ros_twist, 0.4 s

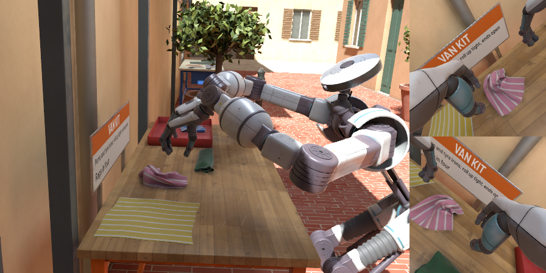R 842 -51 1002, 9 1 -100, 98 16 9, 45, tips 21 25 153, 30 91 154, 6 91 154. L 848 201 1004, 9 -1 -100, -98 19 -9, 44, tips 21 -26 153, 30 -91 155, 6 -91 155. Base. Camera 774 1696 1459, -2 -97 -26, -100 0 4

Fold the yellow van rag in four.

right_twist: {linear: {x: 0.000, y: 0.000, z: 0.000}, angular: {x: 0.00, y: 0.00, z: 0.00}}
right_gripper: {position: 0.045}
right_thumb: {thumb_x: 0.000, thumb_y: 0.000, thumb_z: 0.000}
right_index: {index_x: 0.000, index_y: 0.000, index_z: 0.000}
right_middle: {middle_x: 0.000, middle_y: 0.000, middle_z: 0.000}
left_twist: {linear: {x: 0.000, y: 0.000, z: 0.000}, angular: {x: 0.00, y: 0.00, z: 0.00}}
left_gripper: {position: 0.044}
left_thumb: {thumb_x: 0.000, thumb_y: 0.000, thumb_z: 0.000}
left_index: {index_x: 0.000, index_y: 0.000, index_z: 0.000}
left_middle: {middle_x: 0.000, middle_y: 0.000, middle_z: 0.000}
cmd_vel: {linear: {x: 0.004, y: 0.170}, angular: {z: -0.002}}
